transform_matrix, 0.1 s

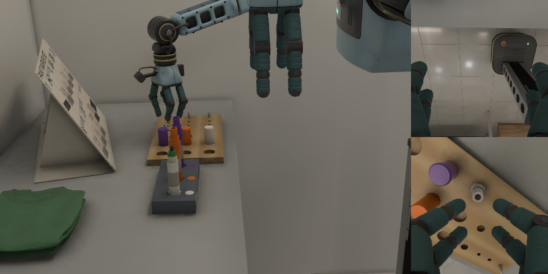R 502 -352 86, 0 0 -100, 60 -80 0, 29, tips 19 -23 131, 19 23 131, -19 23 131, -19 -23 131. L 292 360 377, 0 0 -100, 0 -100 0, 112, tips 19 66 131, 19 -66 131, -19 -66 131, -19 66 131. Base. Camera 362 1048 560, 3 -93 -37, -100 -2 -4
right matrix: 0.802 0.598 0.000 0.502 0.598 -0.802 0.002 -0.352 0.001 -0.002 -1.000 0.086; gripper: 0.029; thumb: 0.019 -0.023 0.131; index: 0.019 0.023 0.131; middle: -0.019 0.023 0.131; ring: -0.019 -0.023 0.131
left matrix: 1.000 0.000 -0.002 0.292 0.000 -1.000 0.000 0.360 -0.002 0.000 -1.000 0.377; gripper: 0.112; thumb: 0.019 0.066 0.131; index: 0.019 -0.066 0.131; middle: -0.019 -0.066 0.131; ring: -0.019 0.066 0.131
base: 0.000 0.000 0.000

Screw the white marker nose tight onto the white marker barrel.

right matrix: 0.802 0.598 0.000 0.501 0.598 -0.802 0.002 -0.351 0.001 -0.002 -1.000 0.065
